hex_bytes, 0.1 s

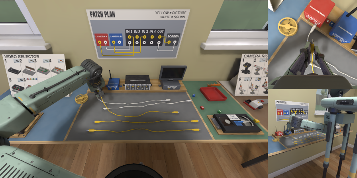R -226 456 494, -17 91 38, 84 -7 54, 11. Base. Head 0 41. Camera 552, 0 66 76, 100 0 0

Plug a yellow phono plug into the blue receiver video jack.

80B86F82E7FC79D8D3FF9800800800800800
